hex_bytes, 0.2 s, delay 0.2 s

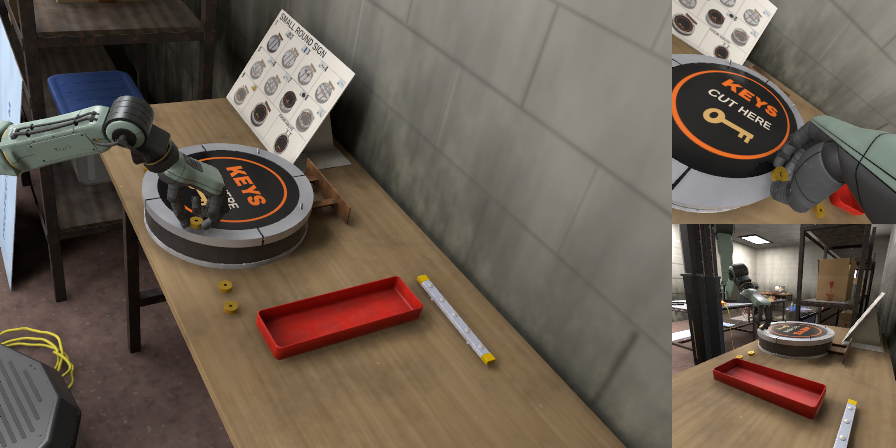R -152 805 1057, 0 100 -1, 94 0 35, 18, tips 19 36 149, 31 74 150, 8 73 150, -13 48 73. Base. Camera 908, 9 59 80, 99 -16 0

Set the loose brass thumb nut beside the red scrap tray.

7F58097FF7EA80A40DF948008008008008008008008008008008047E9800800800
